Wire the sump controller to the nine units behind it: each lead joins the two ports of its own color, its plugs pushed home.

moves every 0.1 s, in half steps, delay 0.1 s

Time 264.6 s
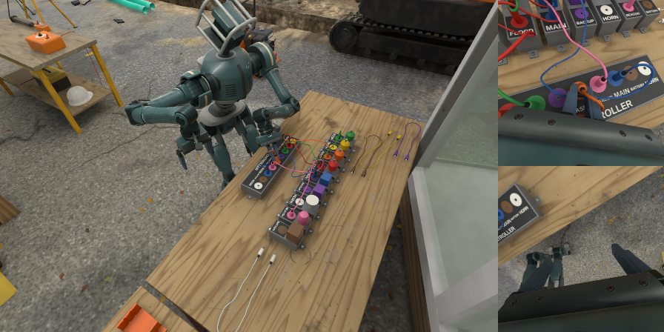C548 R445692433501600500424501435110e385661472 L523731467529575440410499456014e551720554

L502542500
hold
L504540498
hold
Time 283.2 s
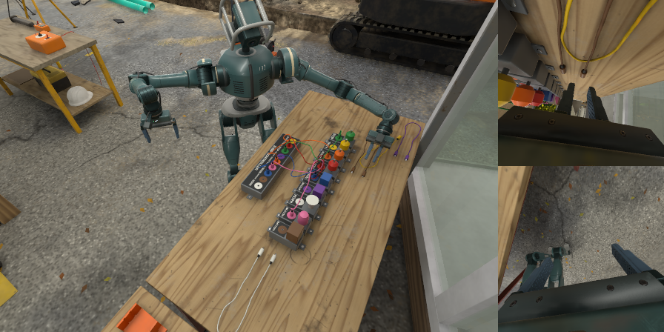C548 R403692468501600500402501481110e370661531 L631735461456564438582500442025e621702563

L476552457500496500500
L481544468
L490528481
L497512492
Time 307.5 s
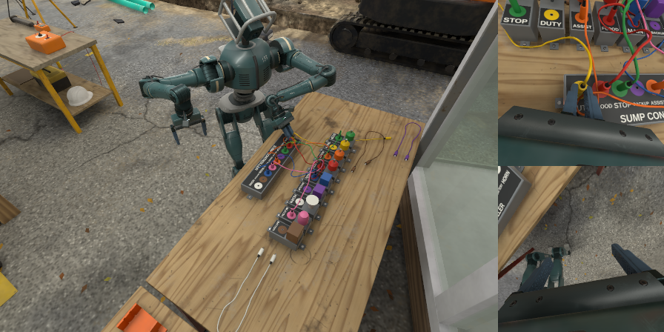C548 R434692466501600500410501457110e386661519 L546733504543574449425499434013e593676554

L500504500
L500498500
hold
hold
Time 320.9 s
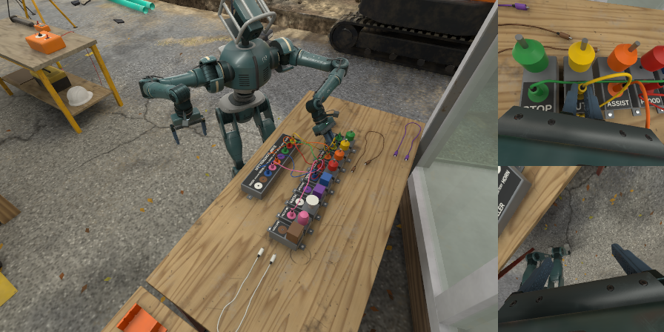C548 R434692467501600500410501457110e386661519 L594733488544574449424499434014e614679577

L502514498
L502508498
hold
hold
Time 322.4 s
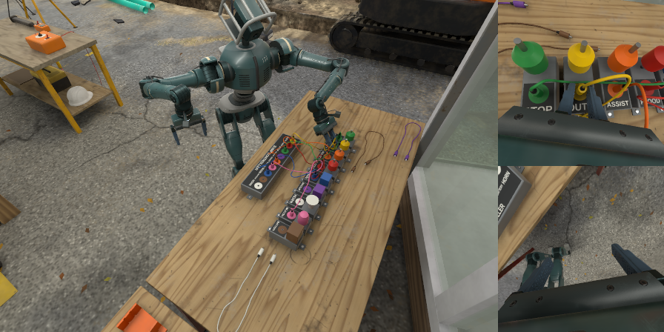C548 R434692466501600500410501457110e386661519 L595732488542577451424500435023e614678577

L498492502
L493476505500498502500
Re500498500 L489450509497492506500e502474504
L487420513495486510500e503464506
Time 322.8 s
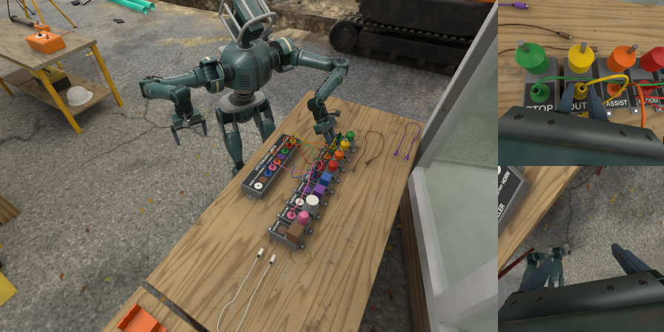C548 R434692466501600500410501457110e386661519 L594730489542577451424499435025e615678578

L486400515494482516500e501458506
L487394513494478517500e498456502
L489408509494480516500e496466500
L493436505495486512500e496474500
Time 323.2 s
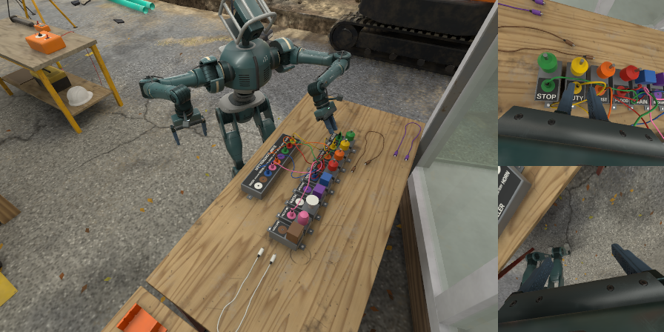C548 R434692466501600500410501457110e386661519 L592710492540579453434489425025e615669579

L498468502497492506500
L500486500
hold
hold
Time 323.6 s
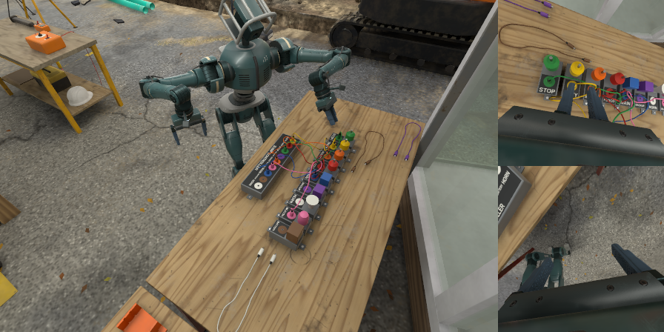C548 R434692466501600500410501457110e386661519 L591701492539580454440484421025e614665579

hold
B500501496
B500502486
B501505472
B501508458
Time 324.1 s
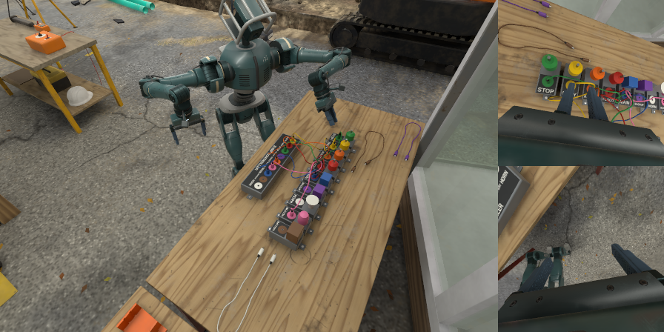C548 R433692466501600500409501458110e385661521 L590701492539580454440484422025e614665577

B501511446
B501512437
B501513431
B501514428
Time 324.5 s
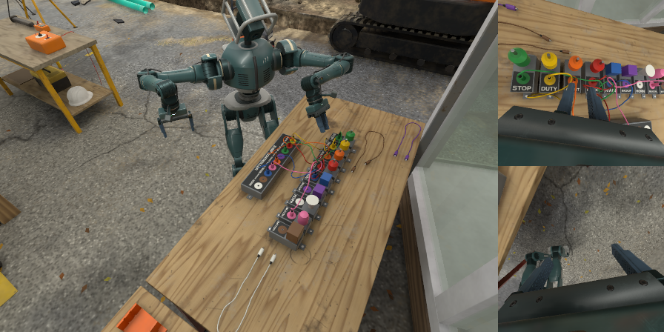C548 R416692479501600500404501473110e378661539 L575701478531580448428484433025e613665559

B501514427
B502513431
B502512437
B501511446
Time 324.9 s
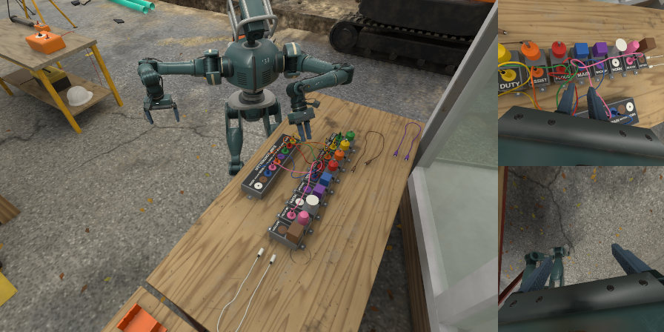C548 R397692500501600499400501494110e372661567 L552701465519580443415484450025e606665536

B500508458
B500505472
B500502486
hold
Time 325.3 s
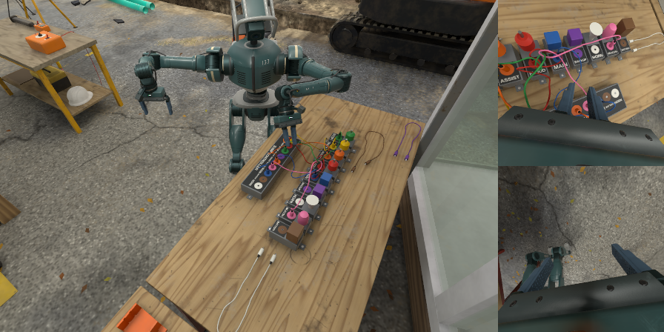C548 R388692514501600499400501507110e372661584 L537701460512580441409484461025e599665522

hold
hold
hold
L516502504500494504500
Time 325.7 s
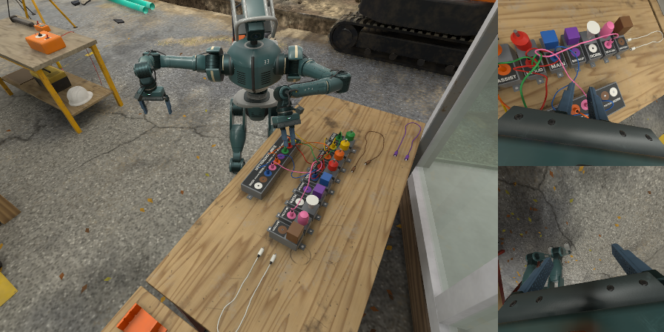C548 R387692515501600499400501508110e372661585 L535701459511580441409484462025e599665522

L535504508501488510500
L563508515502478520500
L588510523503468526500
L608512527505460533500
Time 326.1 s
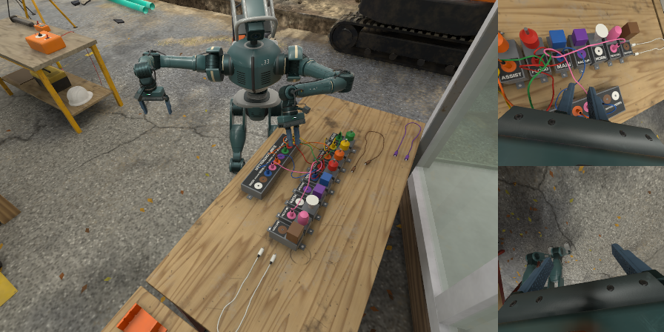C548 R387692515501600500400501508110e372661585 L543702461509581442414477454025e606667526

L616514530504456537500e584518581
L620514530504456537500
L622512531504456537500
L622510531504456537500
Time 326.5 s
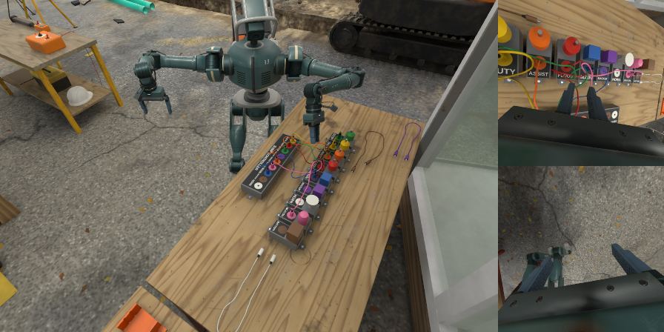C548 R387692515501600500400501508110e372661585 L564704466506585447437462432025e623672542

L620510530504456537500
L620510530504456537500
L622510529504454537500
L622510529504454537500
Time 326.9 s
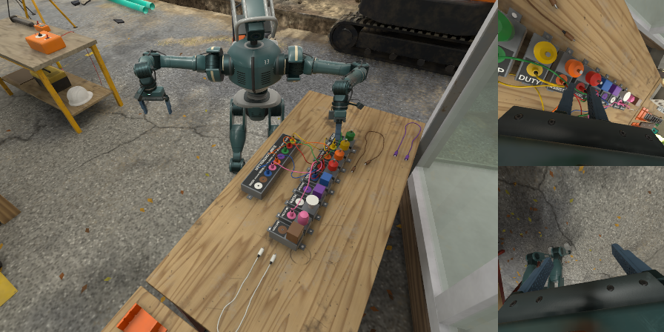C548 R387692515501600499400501508110e372661585 L594707473497587451480452415025e634675563

L620510530504456537500
L622508531504456537500
L622510529504456537500
L620512528504456537500
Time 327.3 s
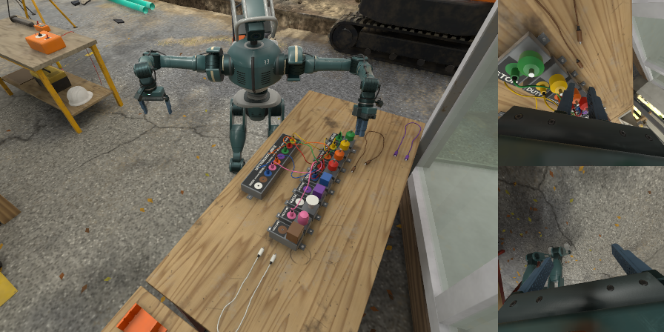C548 R387692515501600499400501508110e372661585 L618709478490587452518454413025e638675579

L618516528504456537500
L614528528504456537500
L610542525504456537500
L604554523504456537500
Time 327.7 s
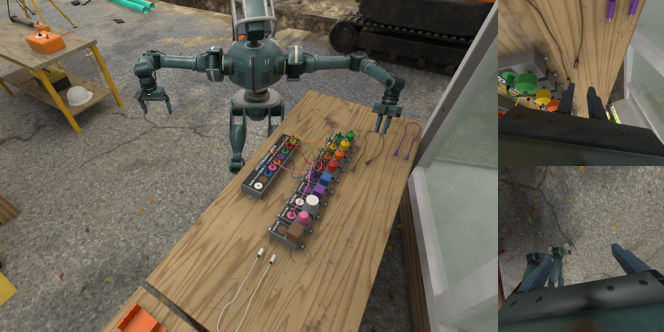C548 R387692515501600499400501508110e372661585 L647713485480585450561471426025e638675585

L600562522502458534500
L590560521503462528500
L579552518502470522500
L553536511501480514500
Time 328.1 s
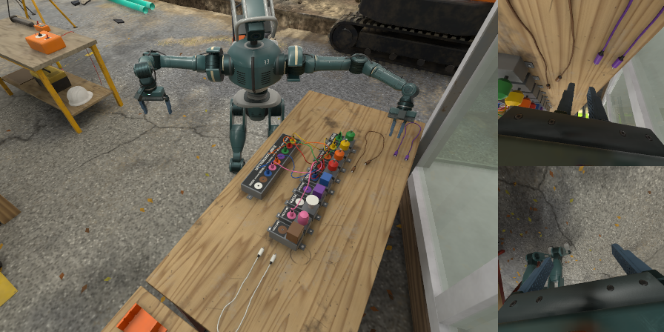C548 R387692515501600499400501508110e372661585 L669726490474580446585493449025e638676580

L531520507501490508500
L514508503
L504502500500498500500
hold
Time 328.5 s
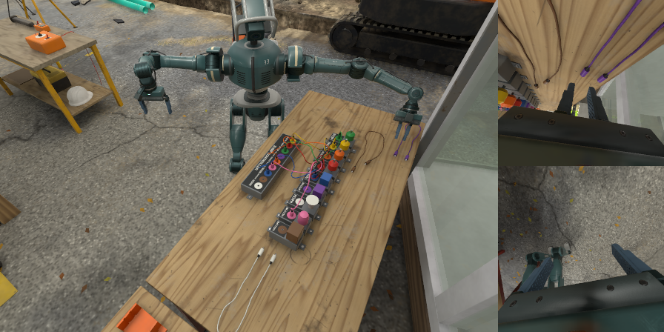C548 R387692515501600499400501508110e372661585 L677732491473579445590500457025e637678574

L500500500
L500504498500500500507
L499518488500498500500
L496534478
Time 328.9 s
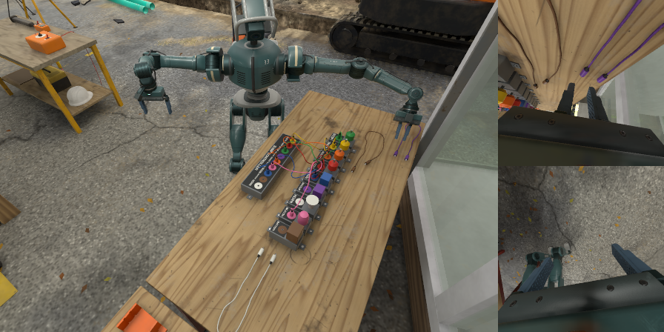C548 R387692515501600500400501508110e372661585 L677732491473579444590500457027e637678574

L493552467500496498500
L494562463500494498500
L495552471
L498532484
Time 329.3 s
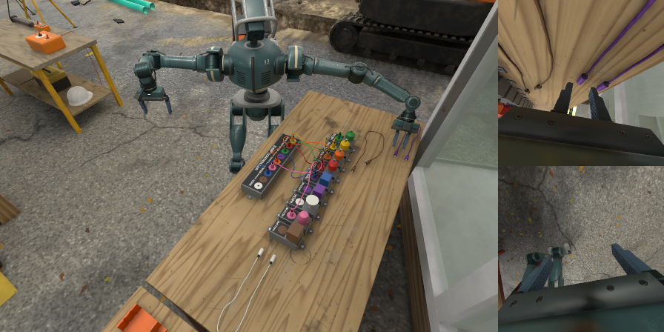C548 R387692515501600500400501508110e372661585 L675743485475579443592500460032e635682567

L499514494
hold
hold
hold
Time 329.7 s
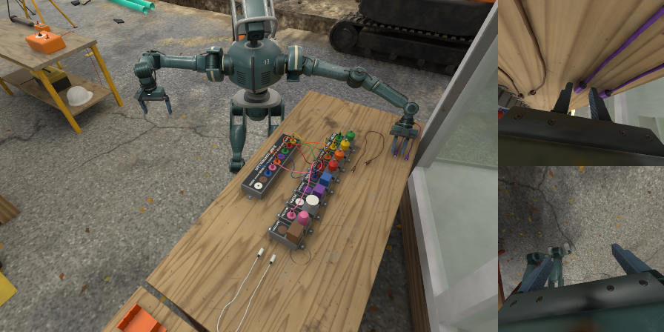C548 R387692515501600500400501508110e372661585 L675747483476579443592500460032e634685563

hold
hold
L502498502
hold
L502498500
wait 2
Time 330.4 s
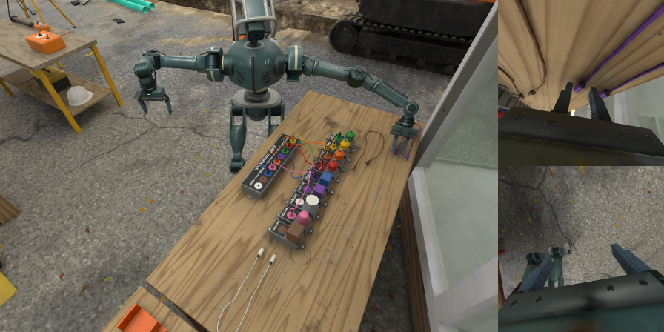C548 R387692515501600500400501508110e372661585 L675747483476579443592500461032e634685563

L496504502500500500469
L494508501
hold
hold
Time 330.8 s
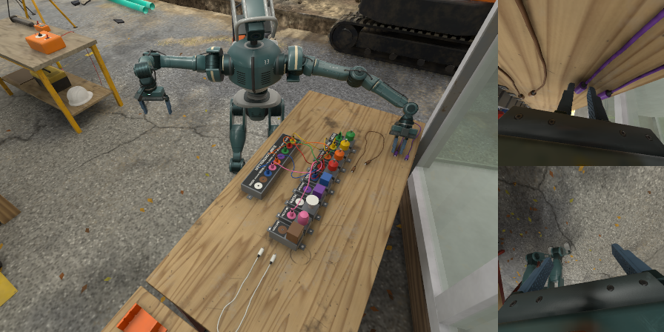C548 R387692515501600500400501508110e372661585 L674747483476579443592500460025e634685564

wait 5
L500502500
hold
hold
L491492507502502500500
L480478516502504498500
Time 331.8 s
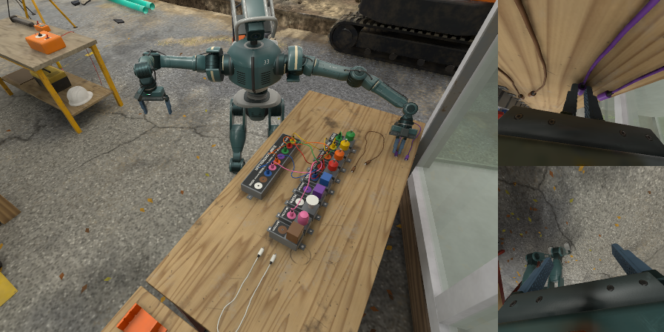C548 R387692515501600500400501508110e372661585 L674748483476579443592500461013e634685564

L465456531502508496500
L449442543505514494500
L443434548505520492500
L445432545505520492500
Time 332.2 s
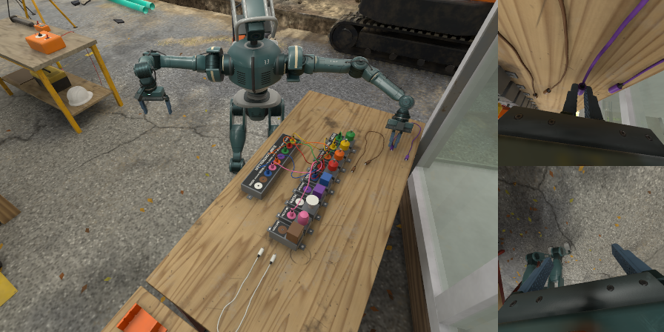C548 R387692515501600500400501508110e372661585 L667739489475581447589497455013e638677579

L460444534503516492500
L478462520501510494500
L491482507
L498494502
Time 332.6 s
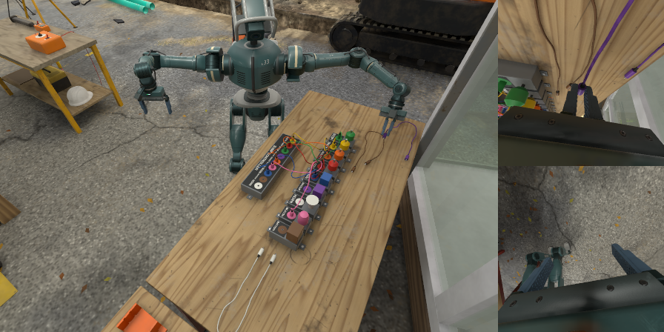C548 R387692515501600500400501508110e372661585 L659727497475583451583493445013e638673591

hold
hold
hold
hold
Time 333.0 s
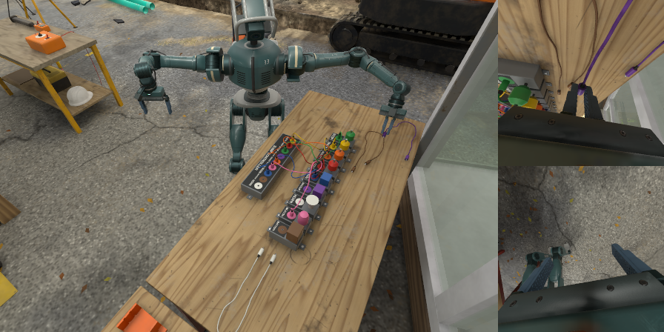C548 R387692515501600500400501508110e372661585 L659726497474583451583493445013e638672592

B500499502
B502496506
B504492511
B506488517
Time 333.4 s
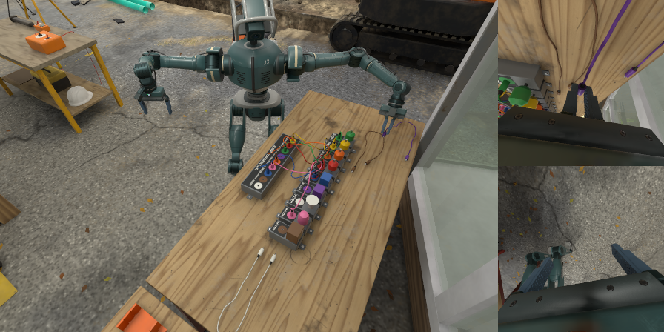C548 R387692514501600499400501508110e371661584 L659726498475583451583493445013e638672593

B507484524
B509480530
B511477535
B513474539
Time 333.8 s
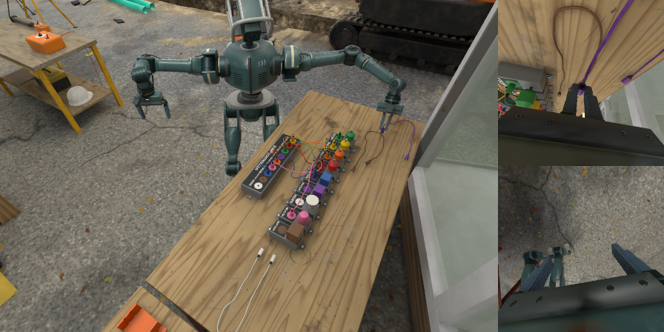C548 R387692504501600500400501501110e366661572 L659726506478583449587493451013e631672599

B515471543
B516469547
B517467551
B518465553
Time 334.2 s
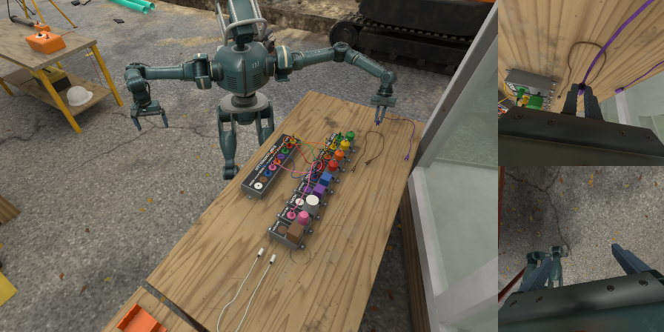C548 R388692484501600500401501488110e359661549 L658726521485583447593493463013e619672610

B519464555
B519463556
B519463557
B519463557
